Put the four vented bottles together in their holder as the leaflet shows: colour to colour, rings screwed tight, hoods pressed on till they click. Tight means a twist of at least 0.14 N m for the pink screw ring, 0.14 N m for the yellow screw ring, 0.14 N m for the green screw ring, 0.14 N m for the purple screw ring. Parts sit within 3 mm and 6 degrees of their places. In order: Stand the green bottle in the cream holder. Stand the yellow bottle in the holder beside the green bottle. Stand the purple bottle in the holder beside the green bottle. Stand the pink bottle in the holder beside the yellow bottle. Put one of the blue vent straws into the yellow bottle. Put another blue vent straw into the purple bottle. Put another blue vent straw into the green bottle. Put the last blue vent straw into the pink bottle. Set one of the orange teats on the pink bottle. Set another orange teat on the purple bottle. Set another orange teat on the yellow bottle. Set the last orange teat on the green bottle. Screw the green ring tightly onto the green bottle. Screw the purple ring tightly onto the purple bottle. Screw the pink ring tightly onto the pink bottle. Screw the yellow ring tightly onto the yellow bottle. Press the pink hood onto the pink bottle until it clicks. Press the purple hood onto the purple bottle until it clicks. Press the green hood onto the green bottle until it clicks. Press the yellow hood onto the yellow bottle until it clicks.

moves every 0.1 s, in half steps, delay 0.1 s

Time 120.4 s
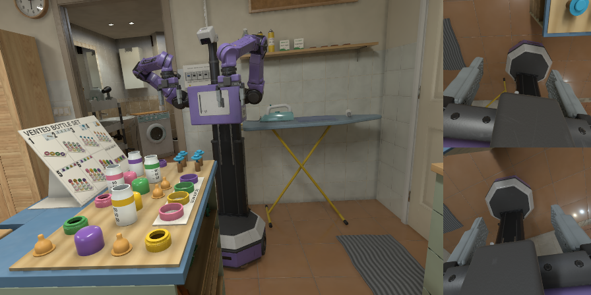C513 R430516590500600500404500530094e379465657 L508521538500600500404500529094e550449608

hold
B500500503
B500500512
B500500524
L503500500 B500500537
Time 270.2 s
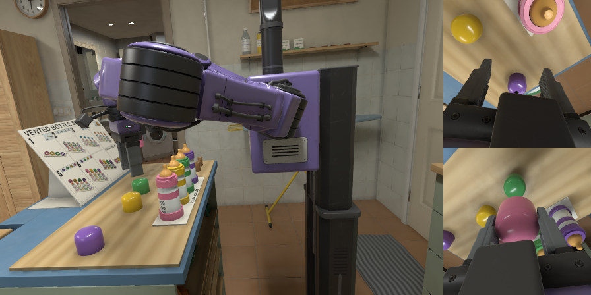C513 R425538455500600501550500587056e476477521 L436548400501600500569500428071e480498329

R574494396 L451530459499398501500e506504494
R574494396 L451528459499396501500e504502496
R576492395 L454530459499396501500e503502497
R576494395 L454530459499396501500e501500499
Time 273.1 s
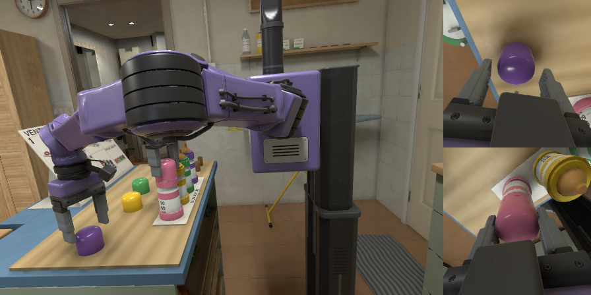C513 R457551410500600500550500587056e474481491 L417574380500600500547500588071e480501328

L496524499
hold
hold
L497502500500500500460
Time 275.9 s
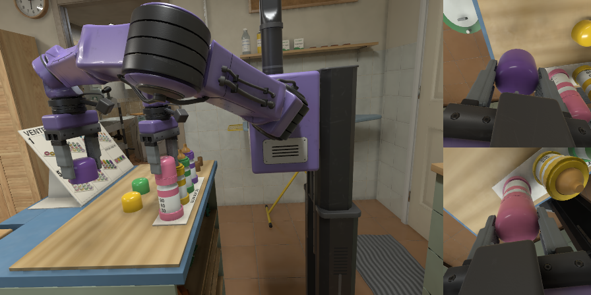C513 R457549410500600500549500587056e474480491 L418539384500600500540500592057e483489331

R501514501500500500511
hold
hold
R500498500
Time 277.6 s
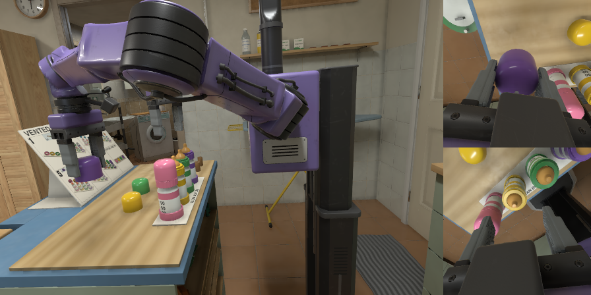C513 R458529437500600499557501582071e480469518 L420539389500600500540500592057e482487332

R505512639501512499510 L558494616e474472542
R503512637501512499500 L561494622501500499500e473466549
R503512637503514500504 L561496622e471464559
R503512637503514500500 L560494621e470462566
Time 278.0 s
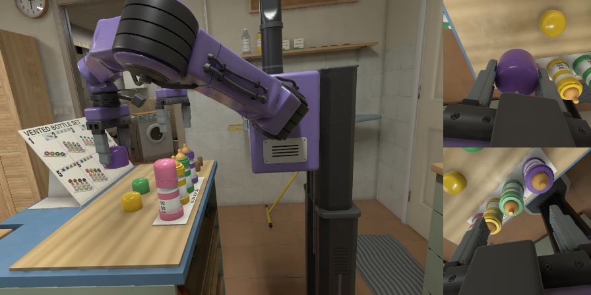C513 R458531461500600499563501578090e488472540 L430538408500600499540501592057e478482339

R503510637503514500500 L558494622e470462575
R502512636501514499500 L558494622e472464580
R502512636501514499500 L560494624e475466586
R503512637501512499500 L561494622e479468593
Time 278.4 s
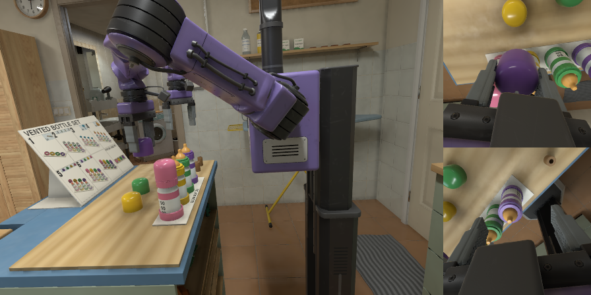C513 R459532484499600499569501572094e501477558 L440537429500600499540501592057e473475352

R502510636503512500500 L560494621e484470597
R505510630503512500500 L560494621e488474602
R503510620504512499500 L560494621e492480606
R502510593503510497500 L556498616e495486603
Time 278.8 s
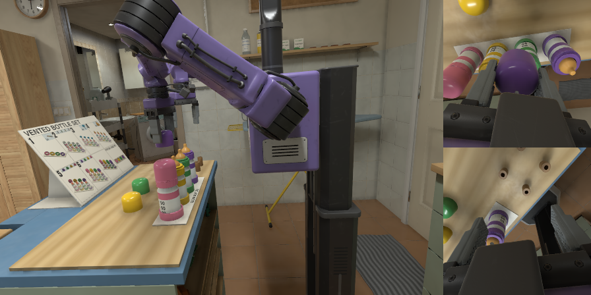C513 R460534508499600499575502567094e516487570 L451537450500600499540501592057e470470369

R499508565 L550504605e499492596
R500504534501504499500 L536512577e499498571
L522518545
L508516520
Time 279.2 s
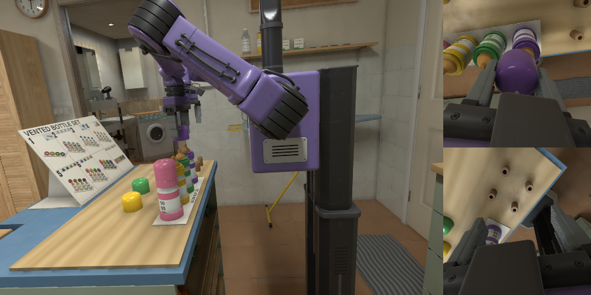C513 R460535521500600499577501563094e524493575 L461537468500600499540501592057e470468386

hold
hold
hold
hold
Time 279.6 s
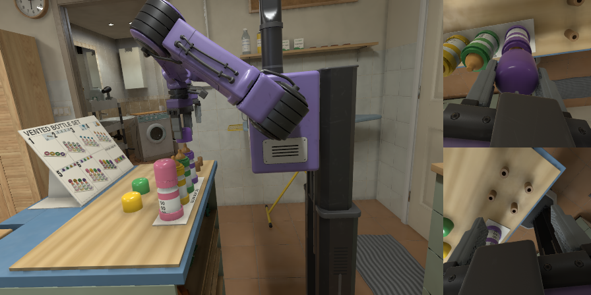C513 R460535521500600499578500563094e524493575 L462539471500600500540500592057e470468389

L500508500
L500518497
L500536497
L501546499
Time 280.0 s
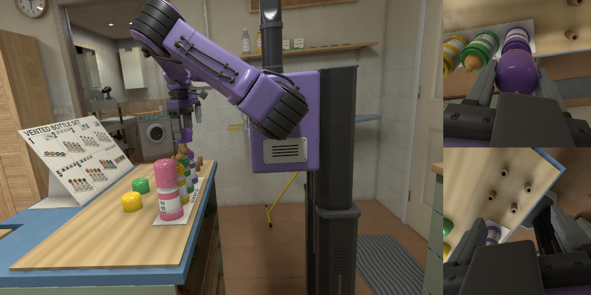C513 R460535522500600499578500563094e524493575 L462541471500600500540500592057e469469389

L500544500e486518506
L500534500e487518504
L500526500
L499526499
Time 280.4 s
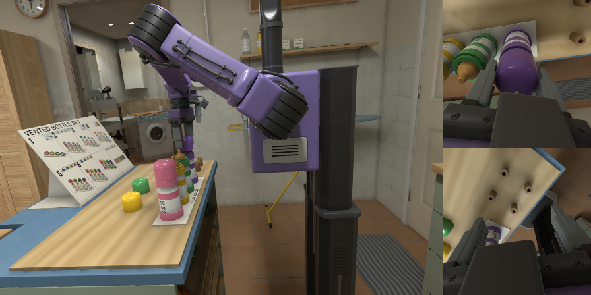C513 R460535522500600499578500563094e524493575 L462548471500600500540500592057e467472390

L500524500
L500522500
L500520500
hold
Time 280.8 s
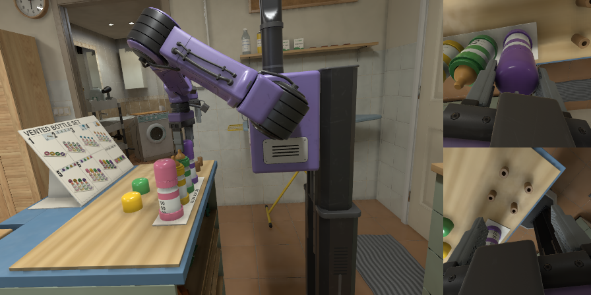C513 R460535521500600500578500563094e524493575 L462551471499600500540500592057e467472390

L500512500
L500500500
L500488500
L500476500
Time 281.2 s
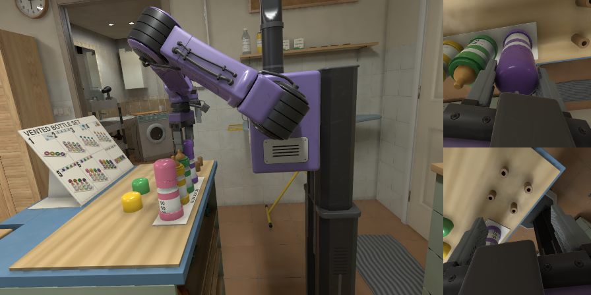C513 R460536521500600500578500563094e524493575 L462551471499600500540500592057e467472390

L500474500
hold
hold
hold
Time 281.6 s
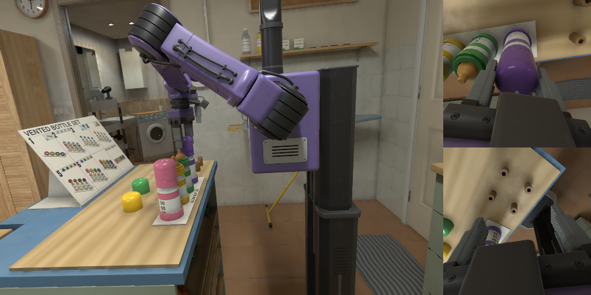C513 R460535522500600499578500563094e524493575 L462547471500600500540500592057e468471390

hold
L500508500e494508500
L501516499e492512500
L501522499
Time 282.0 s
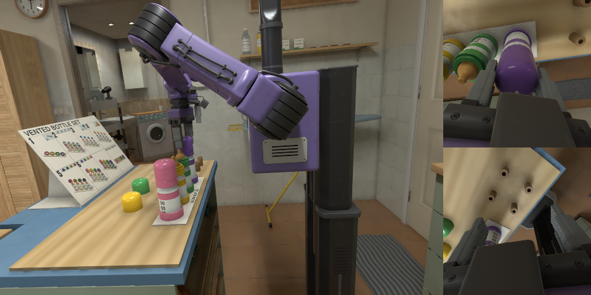C513 R460535522500600499578500563094e524493575 L462548471500600500540500592057e468471390

L500522500500500500514
L500514500500500500510
hold
hold
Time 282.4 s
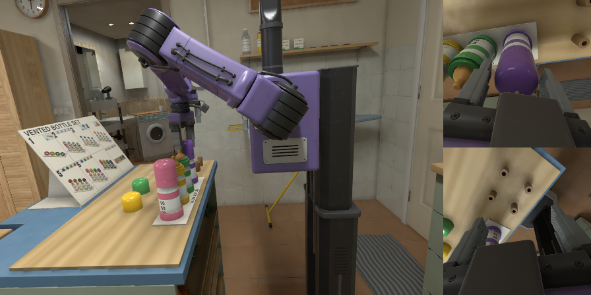C513 R460535522500600499578500563094e524493575 L462551471500600500540500592071e466473390

L500498500
L500488500
L499472499
L496440499
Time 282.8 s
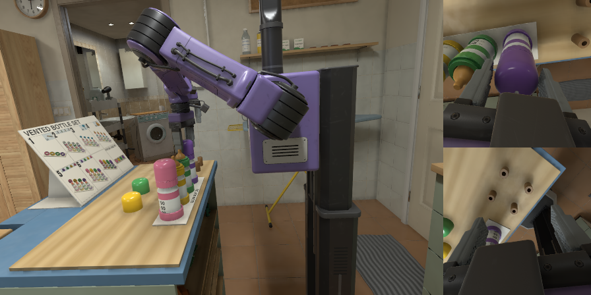C513 R460535521500600499578500563094e524493575 L462550471500600500540500592067e467473390

L493414499e518474487
L482406496e517476486
L468420490e511486486
L448460484e499502487
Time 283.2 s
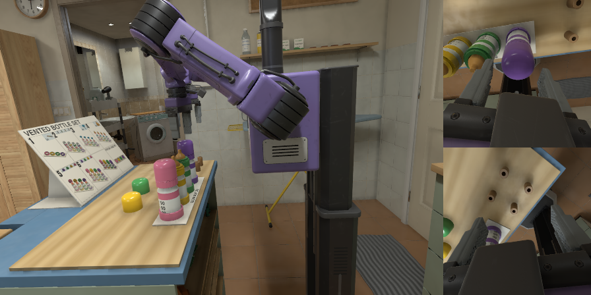C513 R460535522500600499578500563094e524493575 L460536470500600500540500592067e469469388

L431502478500502500504
L415542474
L404562471500504500500
L397570469e462556493
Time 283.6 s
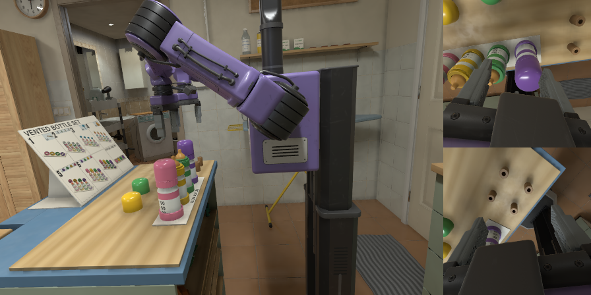C513 R460535522500600499578500563094e524493575 L448537467500600500541500591071e468471386

L397574469e460562494
L400580470499502501500e463566497
L408586472499504501504
L427594480
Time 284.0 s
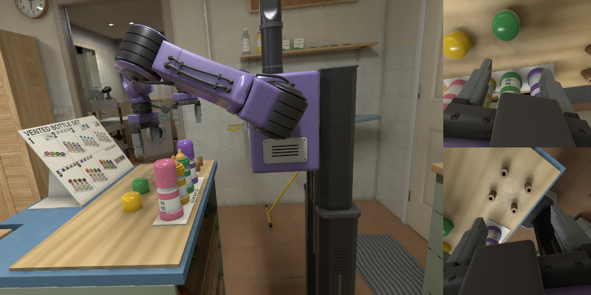C513 R460535521500600499578500563094e524493575 L430550462501600500542500591071e461481385

L451596487501502501497
L473580493e483546503
L489556497e489534497
L497530500
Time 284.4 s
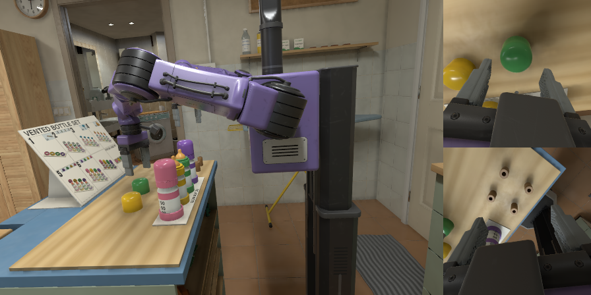C513 R460536522500600499578500563094e524493575 L421565459501600500543500590072e457491386

hold
hold
hold
hold
hold
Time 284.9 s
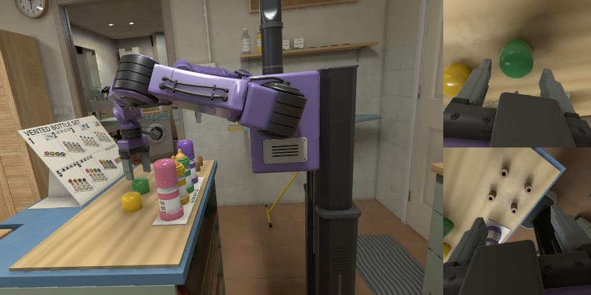C513 R460535522500600499578500563094e524493575 L421568459500600500543500590072e456493386

L500510497
L500522497
L500544497
L500556500
L500556500
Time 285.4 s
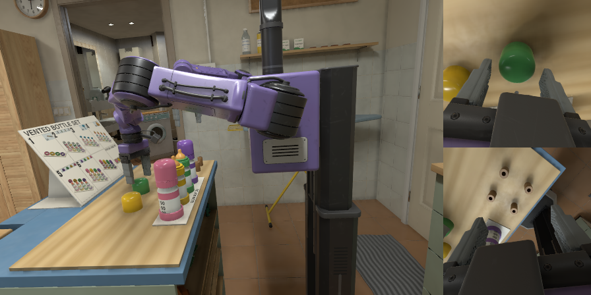C513 R460535522500600499578500563094e524493575 L421573459500600500543500590072e456494386

L500542500
hold
L501508501
hold
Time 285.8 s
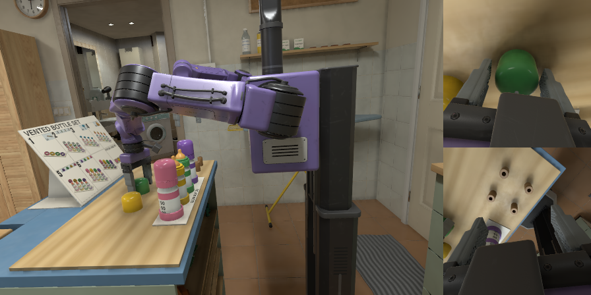C513 R460535522500600499578500563094e524493575 L421579459500600500543500590072e455498387

L500500500500500500460
L500500500500500500460
L499500499500500500460
L501500499500500500490e499506496
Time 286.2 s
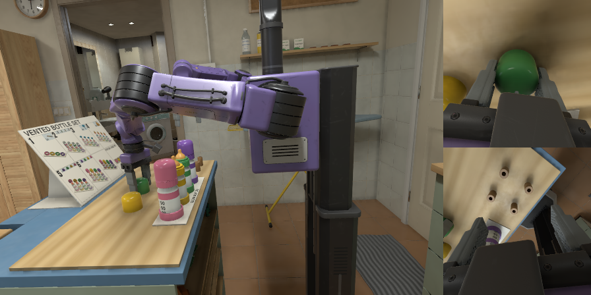C513 R460535522500600499578500563094e524493575 L421580459500600500543500590057e455498387

L501498499500500500490
L500486500500500500490
L500470500
L503438500
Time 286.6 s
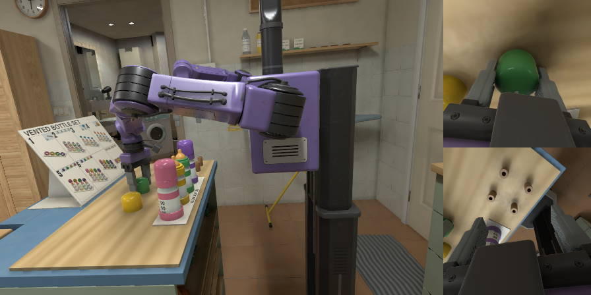C513 R460535521500600499578500563094e524493575 L421579459500600500543500590057e455498387

L507410499e511456489
L514386497500502500500e516446485
L523378495e521440482
L537378492499504499500e526436478
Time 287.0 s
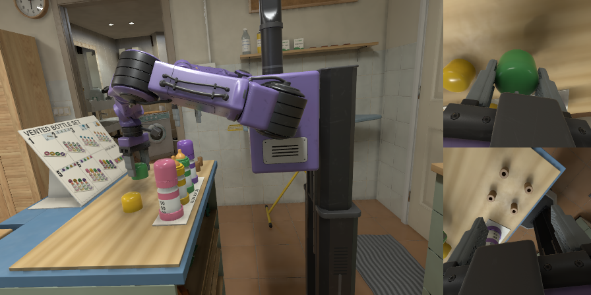C513 R460535522500600499578500563094e524493575 L422563459500600500544500590057e457491385

L554386489499506499500e530434473
L574402484499510499500e531440463
L592422480499512499500e534444458
L608446475499514499500e534454452
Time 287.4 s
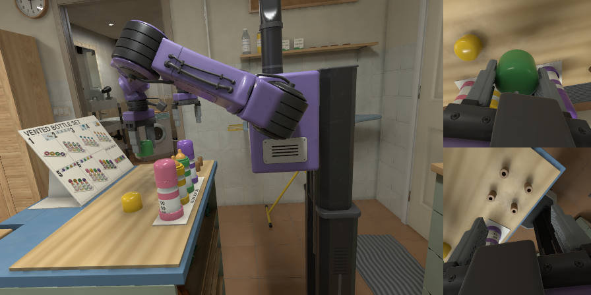C513 R460536522500600499578500563094e524493575 L432544457499600500548500588057e462480380

L618464474499514499500e533460454
L618480474499514499500e530468456
L608490478499514499500e524476462
L579504484
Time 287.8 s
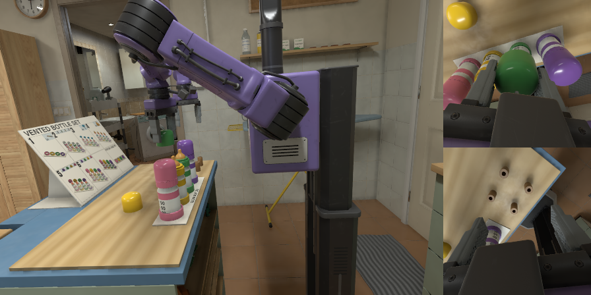C513 R460535521500600499578500563094e524493575 L452537452499600500555500584057e468472371

L550514490500506497500
L521516496
hold
hold
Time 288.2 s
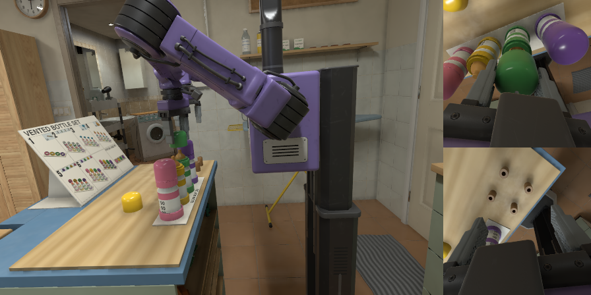C513 R460535522500600499578500563094e524493575 L460539451500600500558500582057e470471368

hold
L501500499
hold
L500508497
